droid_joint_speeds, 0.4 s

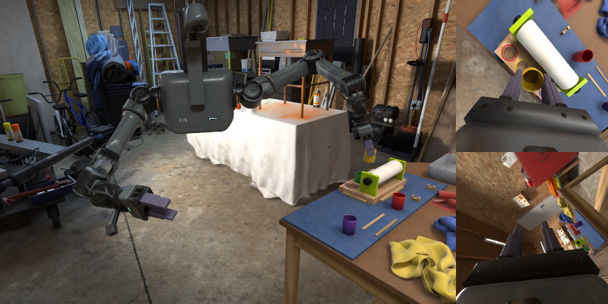R joints 48 24 -28 67 -46 18 -29, 716 -75 223, 48 88 0, -37 20 -91, 40. L joints 35 119 -51 106 -64 0 -20, 276 709 169, 12 32 -94, 94 -35 0, 41. Torso joints 306. Base. Camera 1371 46 613, -94 6 -35, 7 100 -4

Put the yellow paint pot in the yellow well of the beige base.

[0.00, 0.00, 0.00, 0.00, 0.00, 0.00, 0.00, 0.58, 0.03, -0.02, -0.37, -0.06, 0.31, -0.10, 0.01, 0.67, 0.000, 0.000, 0.000, 0.000]
